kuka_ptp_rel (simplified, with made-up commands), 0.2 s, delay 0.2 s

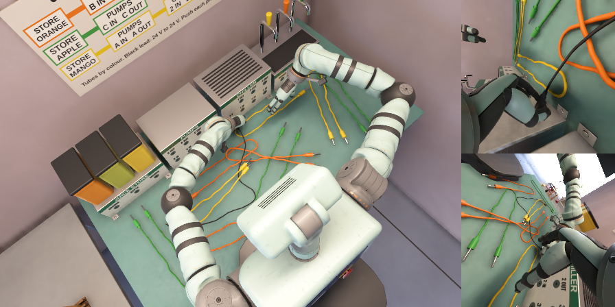R joints 39 83 -21 102 146 -90 -42, 453 -330 147, 12 1 -99, 0 100 1, 81, tips 13 -10 103, 18 89 104, 3 90 105. L joints 91 10 -81 59 92 -39 -37, 565 -187 37, 54 -8 -84, 24 97 6, 0, tips 20 -30 90, 15 -47 93, 5 -38 53. Torso joints 212. Base. Camera 54 114 1104, 36 -17 -92, -64 -76 -10

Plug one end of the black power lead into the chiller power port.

L: PTP_REL {A1 0.02, A2 0.02, A3 -0.02, A4 0.05, A5 -0.04, A6 0.00, A7 0.07}
L: GRIP(0.0)
L: SET_thumb({thumb_x 0.0, thumb_y 1.6, thumb_z 1.0})
L: SET_index({index_x -0.5, index_y -2.1, index_z 1.1})
